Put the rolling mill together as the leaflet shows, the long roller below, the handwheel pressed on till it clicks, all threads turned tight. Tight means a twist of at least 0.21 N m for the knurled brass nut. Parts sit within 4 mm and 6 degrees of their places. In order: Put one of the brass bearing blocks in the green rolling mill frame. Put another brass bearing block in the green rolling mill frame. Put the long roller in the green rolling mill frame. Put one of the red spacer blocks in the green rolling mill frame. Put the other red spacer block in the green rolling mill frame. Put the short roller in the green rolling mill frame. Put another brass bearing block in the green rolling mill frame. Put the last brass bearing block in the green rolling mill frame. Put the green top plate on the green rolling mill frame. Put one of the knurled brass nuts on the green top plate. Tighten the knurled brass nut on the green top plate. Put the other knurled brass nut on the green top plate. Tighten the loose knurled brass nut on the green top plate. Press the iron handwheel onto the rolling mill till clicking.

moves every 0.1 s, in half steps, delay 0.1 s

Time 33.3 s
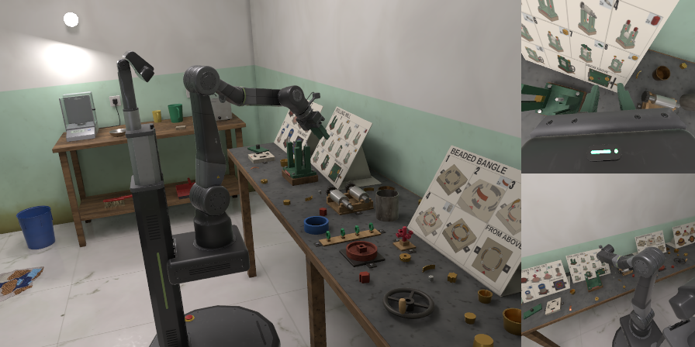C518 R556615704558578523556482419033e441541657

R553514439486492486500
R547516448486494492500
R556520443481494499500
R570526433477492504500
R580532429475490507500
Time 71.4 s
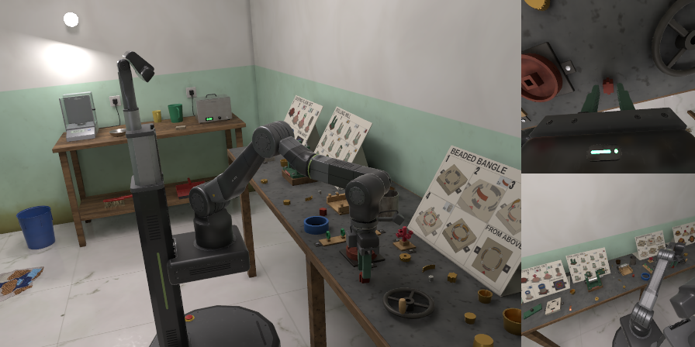C518 R552662523500600500505500400032e498583595

hold
hold
R497498501500500500468
hold
hold
hold
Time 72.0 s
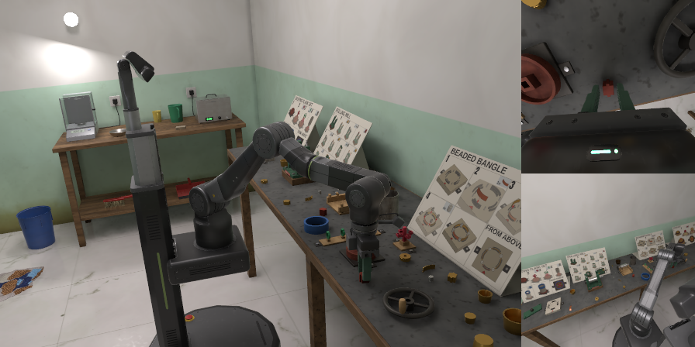C518 R552663523500600500505500400030e498583595

hold
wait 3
R497464501
R499428504498500499500
R498402516496498494500
R495400533495498491500
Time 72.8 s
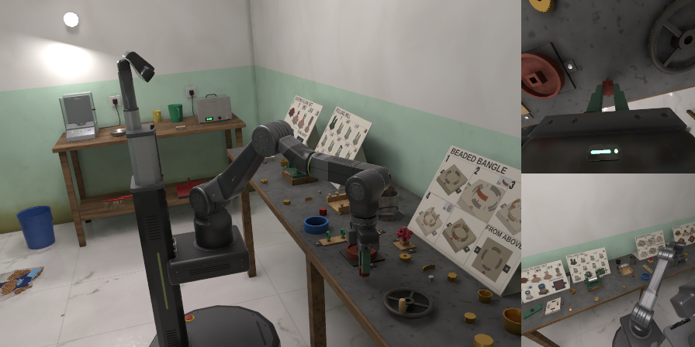C518 R552654523500600499506499400019e496578598

R494412552493498486500
R495434567490498483500
R493458566490498483500
R492474562492500484500
R494480569492498482500
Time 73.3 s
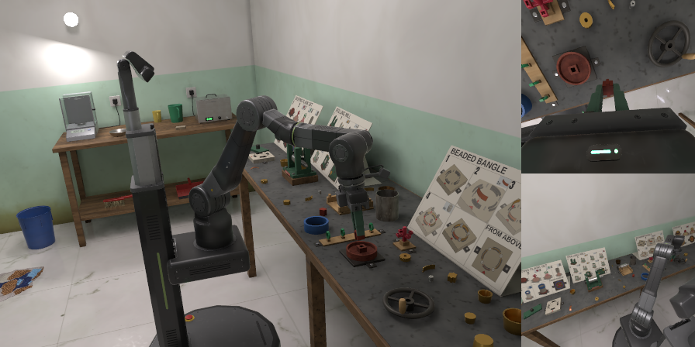C518 R551636537514599491507490401019e483560614

R493474586489498478500
R490468600488498476500
R489468608488496476500
R490470610490496477500
R490472610491496479500
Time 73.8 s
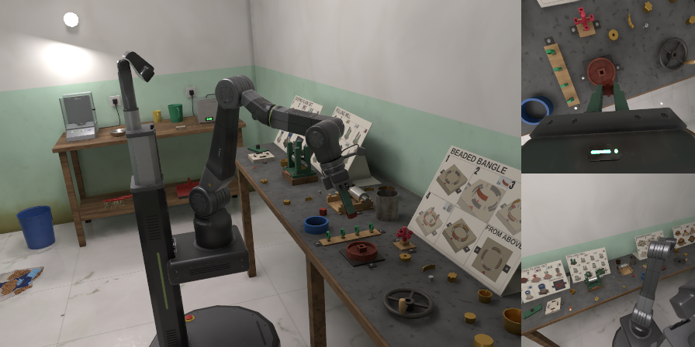C518 R550630559532593483506480402019e468548632

R489472612493496480500
R489472612497496481500
R487472611498496484500
R487474611500496485500
R488476614502494486500
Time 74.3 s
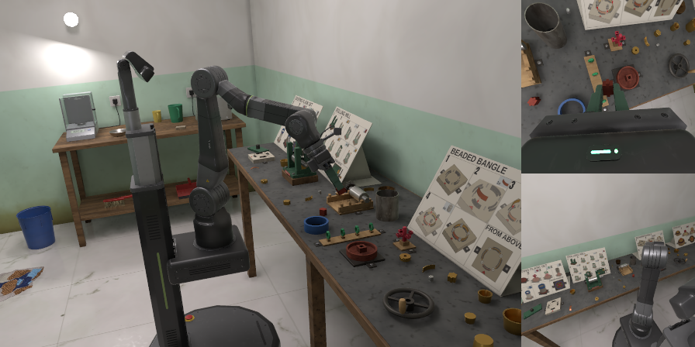C518 R547622591550584478504473404019e442541652

R488478616504494489500
R488480616506494490500
R487480613509494493500
R487482611511492494500
R488484605512492496500
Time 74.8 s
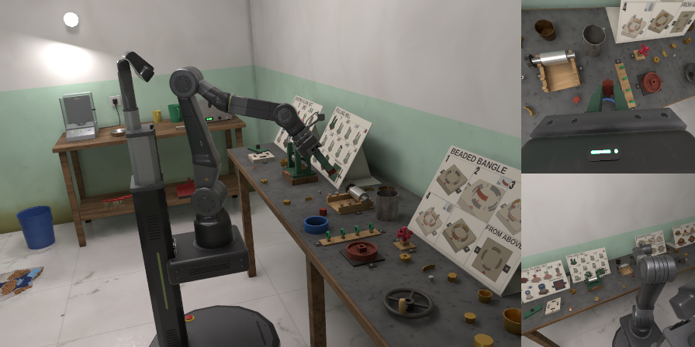C518 R544617619558580484506476403019e427541655

R490488589512494498500
R492490572511494500500
R492492574510494502500
R490490589512494503500
R489488603511494504500
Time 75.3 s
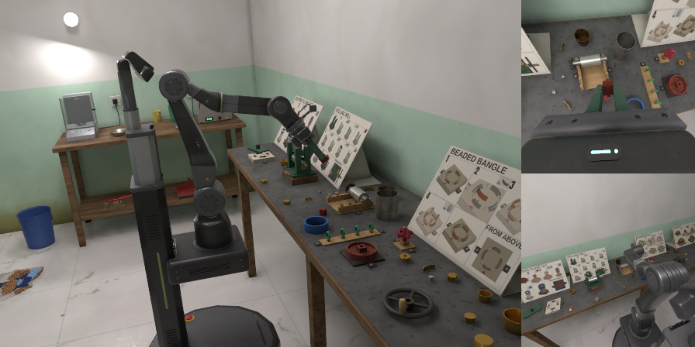C518 R541614645560580495511486402019e417542651

R485488612512492507500
R483490616511492509500
R483492618509494510500
R485494617506494511500
R485494617505494515500
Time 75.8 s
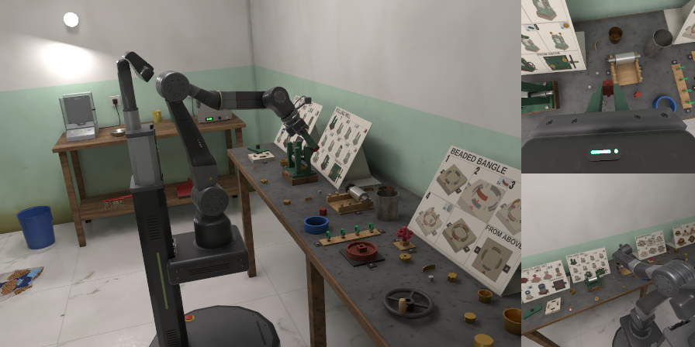C518 R536611675554584505517495402019e420542645

R483494616504496517500
R481496615503496519500
R481496615500494522500
R481498615499496523500
R481498615498496525500
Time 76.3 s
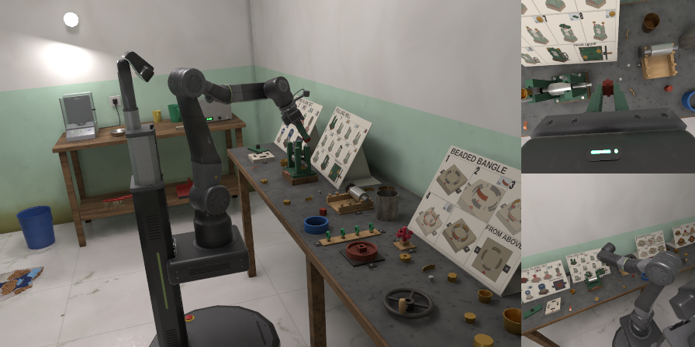C518 R532610705540591508522499402019e434541652

R480498615496496526500
R480500613493496527500
R479500610493496527500
R483500597494498526500
R486500578495498522500
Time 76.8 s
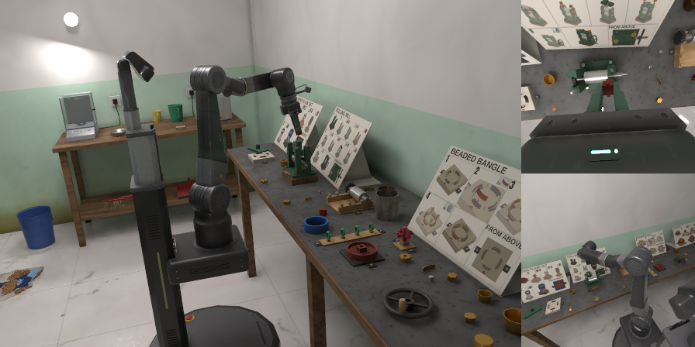C518 R527610732520598505524500403019e447542668

R486504566496498520500
R487508559495498517500
R489522548497498514500
R493530534498498510500
R496520516500500506500
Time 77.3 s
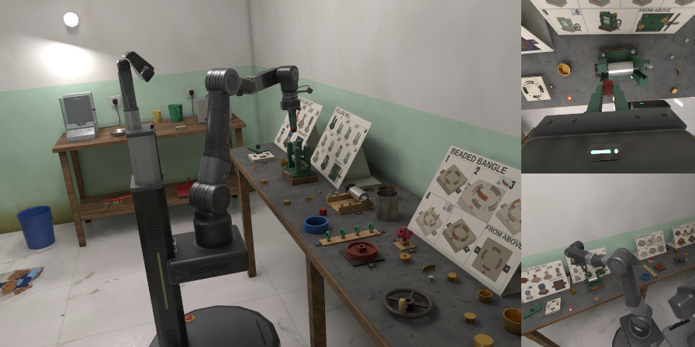C518 R523613751502600500526499403019e458548686

R499506504
hold
hold
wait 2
R498498495
R499498493
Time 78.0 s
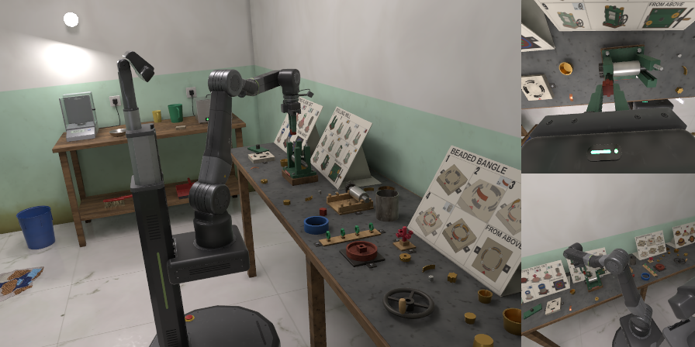C518 R523615753500600500526500403019e458548687

hold
hold
hold
R501520498
R501538498
R501538498
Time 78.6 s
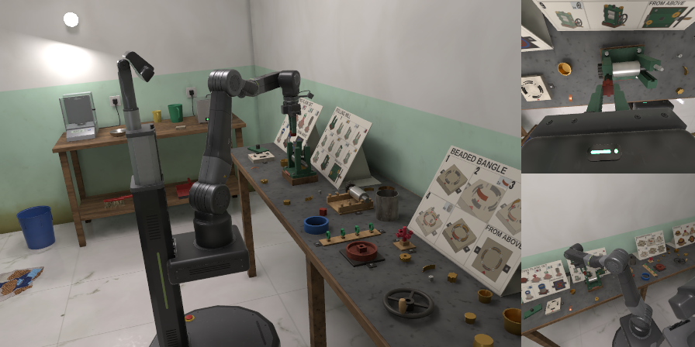C518 R523618752500600500526500403019e458548687

R499524497
R499518497
R499516497
R499518497
R499518497
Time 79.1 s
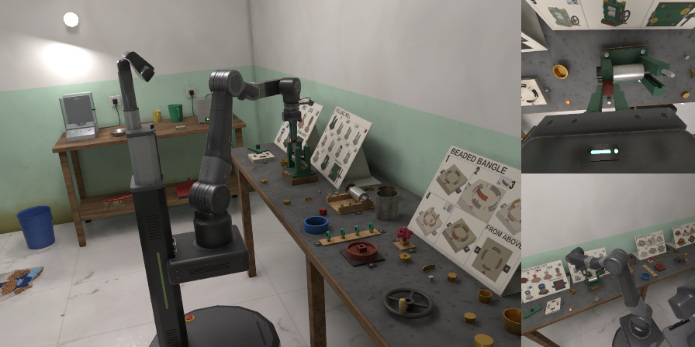C518 R523625752500600500526500403019e459549688

R499516497
R499514497
R499510497
hold
hold
